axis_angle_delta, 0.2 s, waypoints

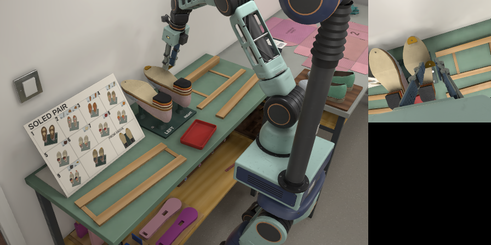R 612 -158 201, 24 0 -97, -2 -100 0, 33. Base. Camera -278 934 1006, 47 -63 -62, -80 -60 0

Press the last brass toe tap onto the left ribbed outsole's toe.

position: 2.8 5.4 0.8; rotation: 0.51 -0.43 0.74 0.5; gripper: 2.7
